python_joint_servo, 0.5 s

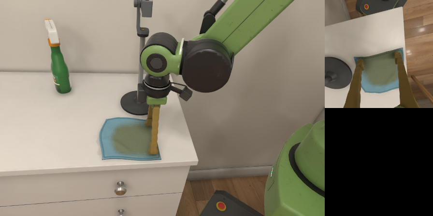R joints -27 18 149 0 89 -18, 481 222 13, 0 0 -100, -70 71 0, 96. Torso joints 169. Camera 221 599 491, 41 -66 -63, -80 -60 10
arm.servo_j([-0.472, 0.311, 2.607, -0.005, 1.553, -0.306])
arm.gripper.move(0.096)
torso.move(0.169)

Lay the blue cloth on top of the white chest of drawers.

arm.servo_j([-0.452, 0.279, 2.637, -0.005, 1.555, -0.325])
